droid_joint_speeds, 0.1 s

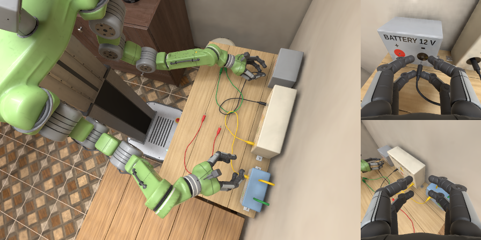R joints 13 6 63 67 84 -119 94, 642 -146 1152, 58 58 -58, 71 -71 0, 31, tips 18 -24 147, 18 24 146, -18 24 146, -18 -24 146. L joints 16 -24 52 73 22 -44 90, 640 328 918, 88 14 -45, 16 -99 0, 26, tips 18 21 146, 18 -21 146, -18 -16 146, -18 6 142. Torso joints 712. Base. Camera 629 -198 1847, -28 20 -94, 92 34 -20

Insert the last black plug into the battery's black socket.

[0.00, 0.00, 0.00, 0.01, 0.00, 0.00, 0.00, 0.75, 0.000, 0.000, 0.000, 0.000, 0.000, 0.000, 0.000, 0.000, 0.000, 0.000, 0.000, 0.000, 0.00, 0.02, -0.01, -0.02, 0.01, 0.01, -0.01, 0.79, 0.000, 0.000, 0.000, 0.000, 0.000, 0.000, 0.000, 0.000, 0.000, 0.000, 0.000, 0.000, 0.000, 0.000, 0.000, 0.00]
